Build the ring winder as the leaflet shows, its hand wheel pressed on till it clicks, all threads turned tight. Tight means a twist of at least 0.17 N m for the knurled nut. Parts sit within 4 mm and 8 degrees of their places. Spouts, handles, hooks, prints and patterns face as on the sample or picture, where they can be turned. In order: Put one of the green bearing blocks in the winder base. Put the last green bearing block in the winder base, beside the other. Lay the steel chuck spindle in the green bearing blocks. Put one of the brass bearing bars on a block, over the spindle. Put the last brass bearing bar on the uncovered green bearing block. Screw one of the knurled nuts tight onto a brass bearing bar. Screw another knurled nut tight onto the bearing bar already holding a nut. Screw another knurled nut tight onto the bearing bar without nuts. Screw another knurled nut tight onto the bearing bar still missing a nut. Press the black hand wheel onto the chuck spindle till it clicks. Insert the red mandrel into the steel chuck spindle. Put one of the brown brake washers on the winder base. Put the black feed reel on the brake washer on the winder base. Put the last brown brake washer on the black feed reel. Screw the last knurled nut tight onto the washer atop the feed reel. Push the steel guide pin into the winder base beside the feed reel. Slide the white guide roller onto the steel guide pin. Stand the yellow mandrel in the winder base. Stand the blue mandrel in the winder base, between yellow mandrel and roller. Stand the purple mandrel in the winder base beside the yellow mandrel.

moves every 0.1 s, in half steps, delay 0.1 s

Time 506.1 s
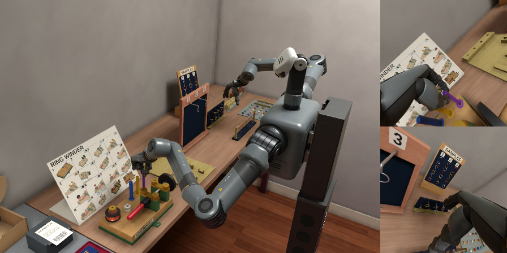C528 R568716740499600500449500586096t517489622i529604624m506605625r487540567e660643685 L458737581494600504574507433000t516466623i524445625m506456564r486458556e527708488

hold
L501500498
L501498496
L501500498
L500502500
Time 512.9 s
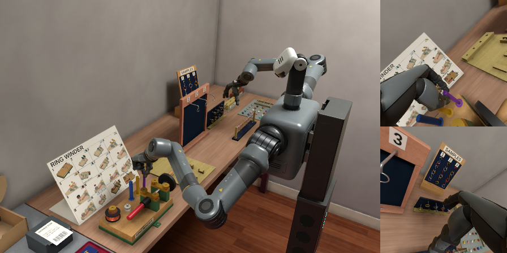C528 R568716740499600500449500586096t517489622i529604624m506605625r487540567e660643685 L459737581495600504574507433000t517466623i524445625m506456564r486458556e527708487

L501500496
L501498496
hold
L500502500
L500504500
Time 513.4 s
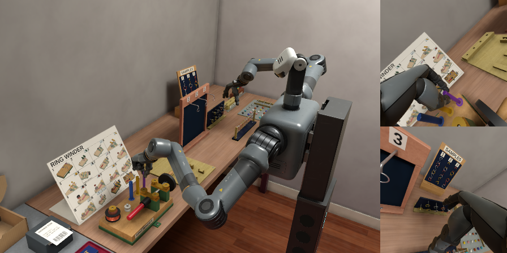C528 R568717740499600500449500586096t517489622i529604624m506605625r487540567e660643685 L459736581495600504574507433000t517466623i524445625m506456564r486458556e527708487

hold
L501506498
hold
L500502500
L498502496
hold
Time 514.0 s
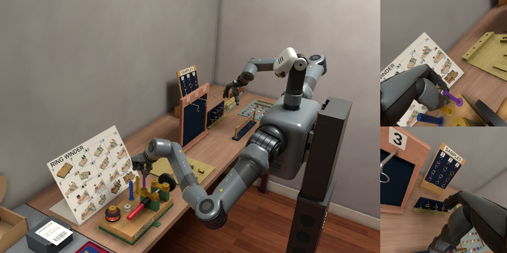C528 R568717740499600500449500586096t517489622i529604624m506605625r487540567e660643685 L459737581495600504574507433000t517466623i524445625m506456564r486458556e527708487

L500500497
L498498499
hold
L497496498
hold
